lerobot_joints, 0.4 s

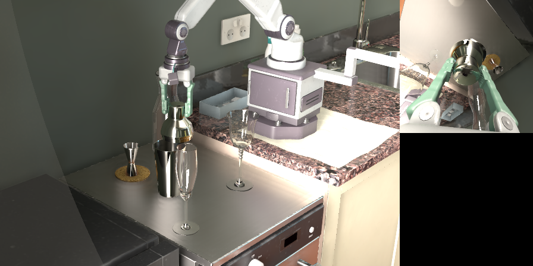R joints 4 47 79 0 55 -24, 494 -37 263, 0 1 -100, 33 -94 -1, 48. Camera 1738 1025 899, -72 -57 -40, -62 78 1
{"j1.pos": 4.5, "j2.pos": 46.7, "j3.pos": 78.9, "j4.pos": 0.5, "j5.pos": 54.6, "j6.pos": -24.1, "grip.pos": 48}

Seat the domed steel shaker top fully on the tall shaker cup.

{"j1.pos": 6.8, "j2.pos": 49.7, "j3.pos": 77.5, "j4.pos": -0.1, "j5.pos": 53.0, "j6.pos": -26.3, "grip.pos": 38}
